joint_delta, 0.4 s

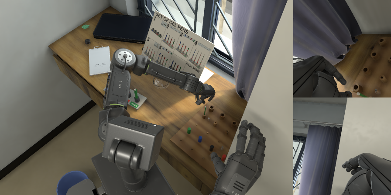R joints 55 144 14 123 -4 21 -155, 237 -121 1640, 53 74 -42, 65 -3 76, 81, tips 13 -10 103, 18 89 104, 3 90 105, -11 90 102, -24 88 86. L joints 103 62 -122 108 57 -43 57, 546 279 1041, 0 0 -100, -99 12 0, 7, tips 12 -25 104, 13 -53 106, 5 -36 62, -8 -34 55, -18 -33 50. Torso joints 842. Base. Camera 5 -276 2165, 22 53 -82, 87 -49 -8

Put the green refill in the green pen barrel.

Rt500500500 L437485503479431531550500t500500500i500500500m500500500r500500499l500500500 B500500500
